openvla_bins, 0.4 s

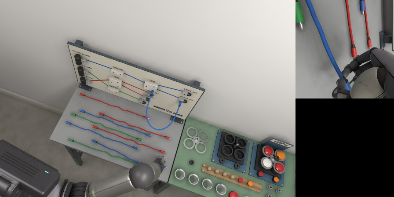R 72 373 1399, 28 62 73, 6 -77 64, 0, tips 14 30 91, 16 46 92, 6 38 53, -8 36 47. Base. Camera 1443, 11 -43 -89

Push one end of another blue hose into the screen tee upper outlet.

156 83 74 60 118 72 0 128 128 128 128 128 128 128 128 128 128 128 128 128 128 128
